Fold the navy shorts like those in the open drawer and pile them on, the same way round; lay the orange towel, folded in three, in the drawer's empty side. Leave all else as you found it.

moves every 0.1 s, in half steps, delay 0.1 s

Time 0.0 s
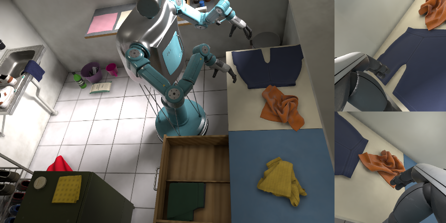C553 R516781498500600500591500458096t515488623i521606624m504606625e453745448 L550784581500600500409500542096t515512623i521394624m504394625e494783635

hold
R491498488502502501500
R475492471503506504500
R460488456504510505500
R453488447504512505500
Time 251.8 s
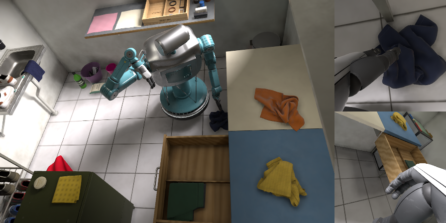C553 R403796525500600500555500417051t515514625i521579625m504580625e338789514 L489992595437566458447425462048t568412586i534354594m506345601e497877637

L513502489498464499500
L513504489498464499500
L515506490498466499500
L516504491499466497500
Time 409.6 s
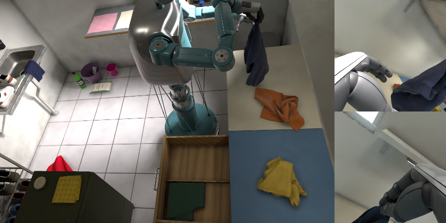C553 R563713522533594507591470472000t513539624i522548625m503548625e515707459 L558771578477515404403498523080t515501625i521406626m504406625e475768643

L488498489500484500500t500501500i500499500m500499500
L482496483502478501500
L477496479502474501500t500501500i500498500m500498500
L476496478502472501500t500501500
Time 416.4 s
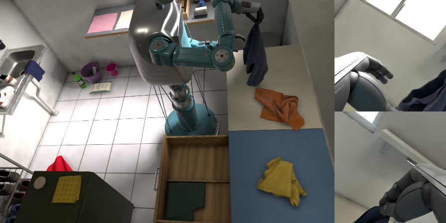C553 R563714522533594507591470472000t513539624i522548625m503548625e515707459 L546769545581505441441517421070t515496625i521410626m504412625e448781608

L521502482501494494500t500494500m500502500e535502482
L520502484502496496500t500500499i500501500e531502485
L519500485t500499500i500502500m500501500e525500484
L521500486500498500500t500489500i500508500m500505500
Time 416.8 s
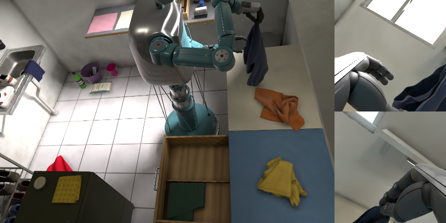C553 R563714522533594507591470472000t513539624i522548625m503548625e515707459 L550769542583503444445520419064t515493624i521414625m504414625e454781604

L521500486t500497500i500503500m500503500
L520502488t500491500i500504500m500503500
L516502491501500498500t500503500i500499500
L512500495t500502500
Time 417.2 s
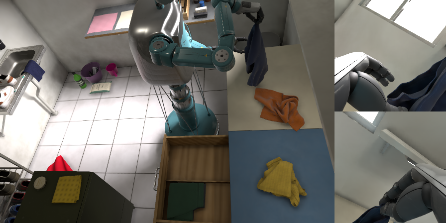C553 R563713522533594507591470472000t513539624i522548625m503548625e515707459 L555769539583502445445520419052t515485624i521419625m504417625e458781601

L506500497
hold
hold
hold
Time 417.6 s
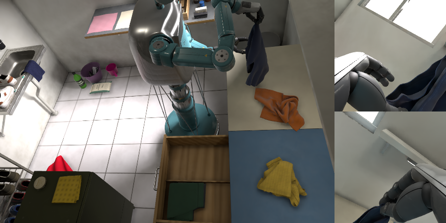C553 R563713522533594507591470472000t513539624i522548625m503548625e515707459 L556769539583502445445520419055t515488624i521418625m504418625e459781601

hold
hold
hold
hold
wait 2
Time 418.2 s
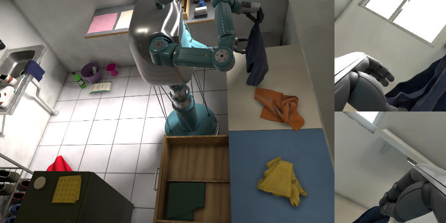C553 R563713522533594507591470472000t513539624i522548625m503548625e515707459 L556769539583502445445520419055t515488624i521418625m504418625e459781601

Lt500497500i500503500m500504500
Lt500495500i500505500m500505500
Li500505500m500505500
Lt500496500i500505500m500505500
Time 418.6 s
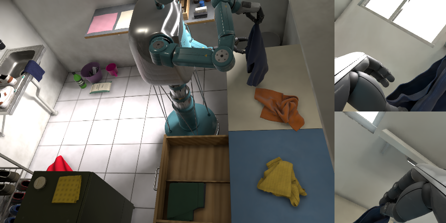C553 R563713522533594507591470472000t513539624i522548625m503548625e515707459 L556769539583502445445520419051t515486624i521420625m504421625e459781601

Lt500496500i500505500m500505500
Lt500496500i500505500m500505500
Lt500496500i500505500m500505500
Lt500496500i500505500m500505500
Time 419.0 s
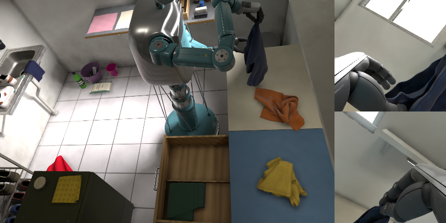C553 R563713522533594507591470472000t513539624i522548625m503548625e515707459 L556769539583502445445520419040t515481624i521427625m504427625e459781601

Lt500496500i500505500m500505500
Lt500496500i500505500m500505500
Lt500495500i500505500m500505500
Lt500495500i500505500m500505500
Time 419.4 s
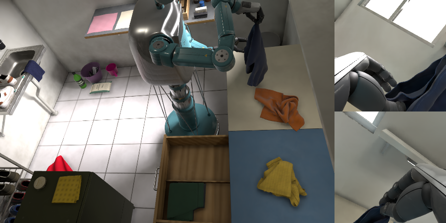C553 R563713522533594507591470472000t513539624i522548625m503548625e515707459 L556769539583502445445520419028t515476624i521433625m504433625e459781601

Lt500495500i500505500m500505500
Lt500495500i500505500m500505500
Lt500495500i500506500m500505500
Lt500495500i500506500m500506500
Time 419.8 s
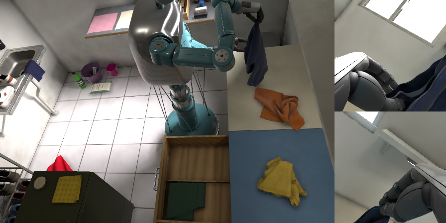C553 R563713522533594507591470472000t513539624i522548625m503548625e515707459 L556769539583502445445520419018t516471625i521439626m504439626e459781601

Lt500495500i500506500m500506500
Lt500495500i500506500m500506500
Lt499495500i500506500m500506500
Lt499495500i500507499m500506500
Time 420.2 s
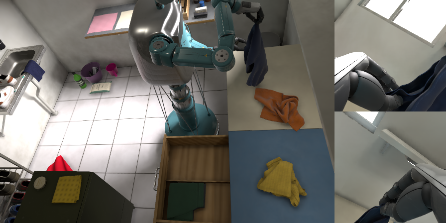C553 R563713522533594507591470472000t513539624i522548625m503548625e515707459 L556769539583502445445520419003t516465625i521446626m504447626e459781601

Lt500494499i500507498m500506499
Lt500493499
Lt500495499i500504499m500502499
Lt501486495i499509496m500505497
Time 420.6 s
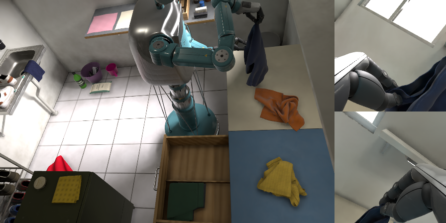C553 R563713522533594507591470472000t513539624i522548625m503548625e515707459 L556769539583502445445520419000t515464625i522449626m504450626e459781601

Lt502478491i498516493m501508495
Lt503473489i497518492m501510495
hold
hold
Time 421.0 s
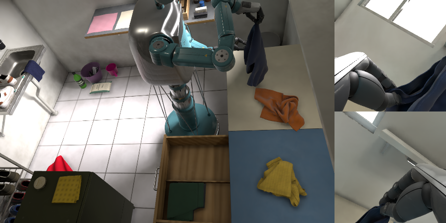C553 R563713522533594507591470472000t513539624i522548625m503548625e515707459 L556769539583502445445520419000t516463625i521450625m505451626e459781601

hold
hold
hold
hold
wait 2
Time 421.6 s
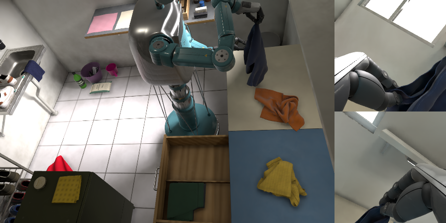C553 R563713522533594507591470472000t513539624i522548625m503548625e515707459 L556769539583502445445520419000t516463625i522451625m505452626e459781601

hold
R499498497501498498500e496488491 L502488505504500500500
R501500494504498497500e493488480 L504478509510502503500
R502500492505498498500e491494475 L506470510514504503500
R503500490508496498500e488494475 L508468511516506504500
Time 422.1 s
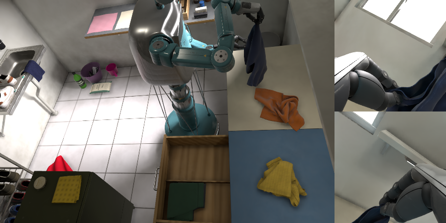C553 R563714521534593509591469473000t513539624i522548625m503548625e514705456 L556766540582507444444525421000t516463625i522451625m505452626e458781602

R506498489508496498500 L510464515518506505500e518498526
R507500488507496495500 L511460517519506503500e535498537
R508500489509496496500 L516458518520508504500e546496541
R509500487509494496500 L518458517522508505500e545494534
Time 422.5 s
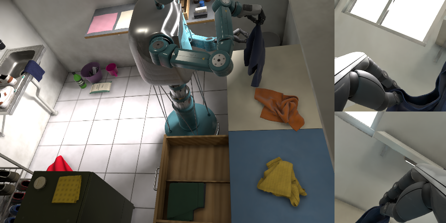C553 R564713519537592516591468474000t513539624i522548625m503548625e512707451 L559758543579518441439533428000t516463625i522451625m505452626e464781608

R512500486509494496500 L519458515524508506500
R515500485510496494500 L519460515524508506500
R517500486510496494500 L521462516524508506500
R516502488510494494500 L523464517522508505500
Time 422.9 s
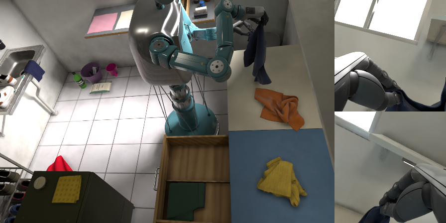C553 R567713516539589523591467475000t513539624i522548625m503548625e509709447 L562751546575530441434541437000t516463625i522451625m505452626e471779612

R517500489509494496500 L524464515523508503500
R518500487509496496500e489524487 L524466515522508505500
R520500488510496494500 L524472515522508505500
R520502488510496494500 L524474515522508505500
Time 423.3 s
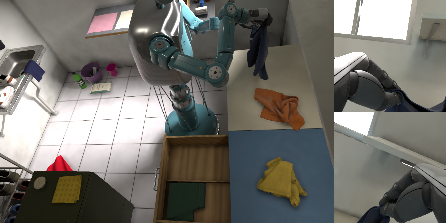C553 R572713514542585532590465476000t513539624i522548625m503548625e506714443 L568744550570544443428549450000t516463625i522451625m505452626e485774618

R521502486509496496500 L525476516522508505500
R521500486509494496500 L528478515522508505500
R523502487509494496500 L530482516519506506500e547464526
R525504488509496496500 L531484514519506506500
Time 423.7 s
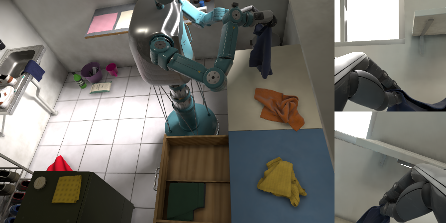C553 R576714511543582539590464477000t513539624i522547625m503548625e503717440 L574739553565555448424553462000t516463625i522451625m505452626e495767623

R526508489509496496500 L534484514520506504500
R531510489509496496500 L536484513520508504500
R533514489507496495500 L542486511518506505500
R535516490507496495500 L544486510518506505500
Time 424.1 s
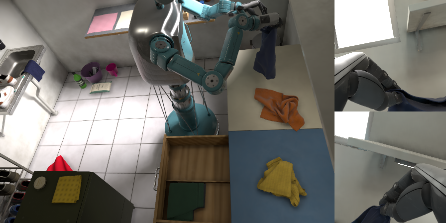C553 R583716509544578545590463478000t513539624i522547625m503548625e502721439 L581737556560565453421555474000t516463625i522451625m505452626e503760627

R536520488509496496500 L545486509519506503500
R538522489509498496500 L548486508519506503500
R540524490507498495500 L551488507518506505500
R544526490507496495500 L553488506518506505500e537454504
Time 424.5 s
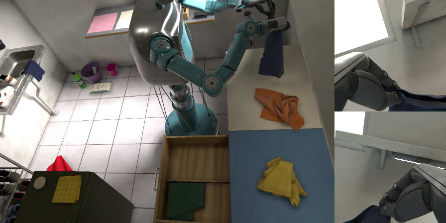C553 R591720507545574550589461477000t513539624i522547625m503548625e501724440 L592734558556573460418555485000t516463625i522451625m505452626e511751627

R546528491509496496500 L555490507518506505500
R546528491509496496500e504510509 L557490508518506505500
R544528490507498495500e505510512 L556492505516506504500
R541528491507498495500e507508513 L553492504514506503500
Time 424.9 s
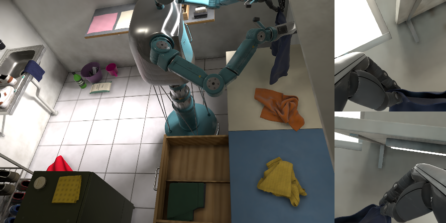C553 R601726505545569556589460478000t513539624i522547625m503548625e502727442 L604733560551580468415553496000t516462625i522451625m505452626e518742626

R541526492506496497500e509506516 L548494503514506503500
R538522493506498497500e511504517 L546496504512504502500
R532520495504498497500e509504516 L541498504511504501500
R527518496504498497500e508502514 L533498502511504501500
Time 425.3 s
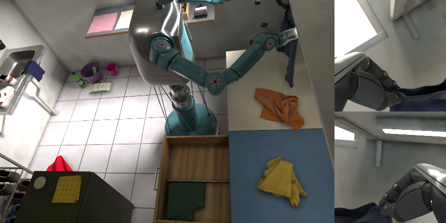C553 R608731504546566560588459478000t513539624i522547625m503548625e504728444 L613732560549583473414551503000t516462625i522451625m505452626e522736623

R516510495 L520498502
hold
hold
hold
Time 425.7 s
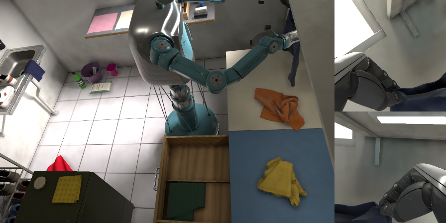C553 R611732503546565561588458478000t513539624i522547625m503548625e505728446 L616732561548584476414551506000t516462625i522451625m505452626e524733621

hold
hold
R502500501
hold
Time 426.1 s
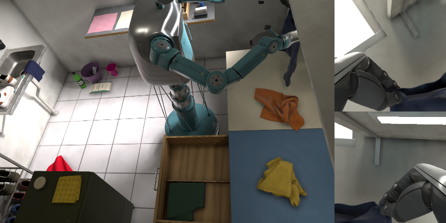C553 R611733503546565561588459478000t513539624i522547625m503548625e505728446 L616732561548584476414551506000t516462625i522451625m505452626e524733621

hold
hold
hold
hold
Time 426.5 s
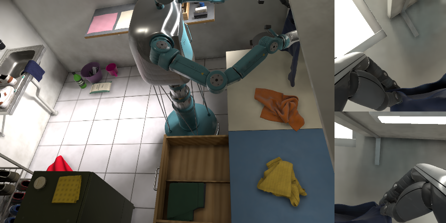C553 R611733504546565561588459478000t513539624i522547625m503548625e505728446 L616732561548584476414551506000t516462625i522451625m505452626e524733621

hold
hold
hold
hold
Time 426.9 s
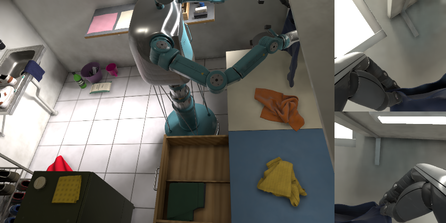C553 R611733504546565561588459478000t513539624i522547625m503548625e505728446 L616732561548584476414551506000t516462625i522451625m505452626e524733621

hold
hold
hold
hold
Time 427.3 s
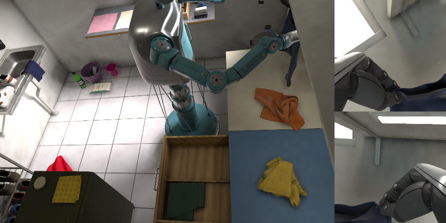C553 R611733504546565561588459478000t513539624i522547625m503548625e505728446 L616732561548584476414551506000t516462625i522451625m505452626e524733621

hold
hold
hold
hold
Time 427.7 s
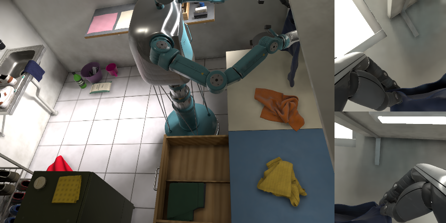C553 R611733504546565561588459478000t513539624i522547625m503548625e505728446 L616732561548584476414551506000t516462625i522451625m505452626e524733621

hold
hold
hold
hold
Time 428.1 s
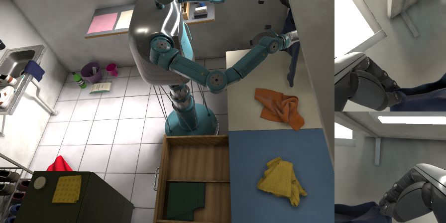C553 R611733504546565561588459478000t513539624i522547625m503548625e505728446 L616732561548584476414551506000t516462625i522451625m505452626e524733621

hold
hold
hold
hold
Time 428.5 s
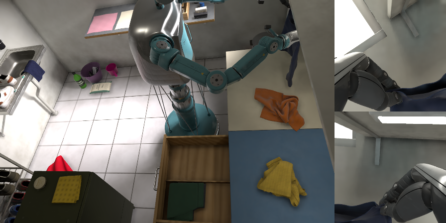C553 R611733504546565561588459478000t513539624i522547625m503548625e505728446 L616732561548584476414551506000t516462625i522451625m505452626e524733621

hold
hold
hold
hold
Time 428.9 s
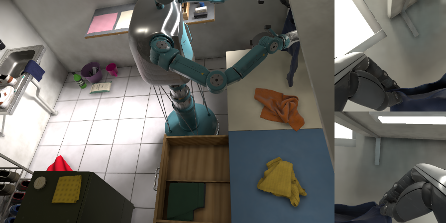C553 R611733504546565561588459478000t513539624i522547625m503548625e505728446 L616732561548584476414551506000t516462625i522451625m505452626e524733621

hold
hold
hold
hold
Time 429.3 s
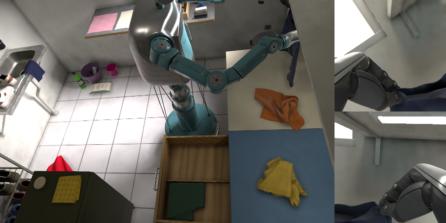C553 R611733504546565561588459478000t513539624i522547625m503548625e505728446 L616732561548584476414551506000t516462625i522451625m505452626e524733621

hold
hold
hold
hold
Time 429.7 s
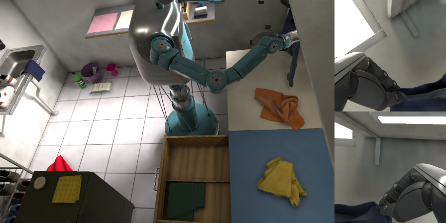C553 R611733504546565561588459478000t513539624i522547625m503548625e505728446 L616732561548584476414551506000t516462625i522451625m505452626e524733621

R499508502 L500508500
R497518501500498500500 L498518499
R497526501499498497500 L497526501
R496526498499498497500 L497528501
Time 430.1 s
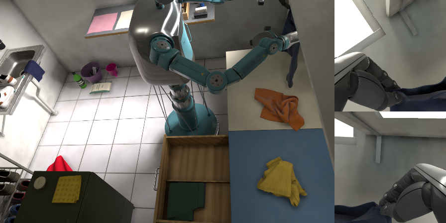C553 R611735504545565561588458479000t513539624i522547625m503548625e505729446 L616735561548584475414551506000t516462625i522451625m505452626e523734621

R496528500 L496530500
R494530499498496499500 L494532499501500498500
R491534500499496497500 L493532501
R489536499499496497500 L491536500
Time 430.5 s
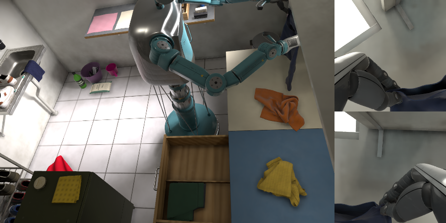C553 R610742504545565561588457481000t513539624i522547625m503548625e503733446 L615742561549584476414551506000t516462625i522451625m505452626e521739622

R488538501499496497500 L488538501
R487538500497496496500 L486540501
R482538499497496496500 L481538501499500497500
R477538501497496496500 L477540501
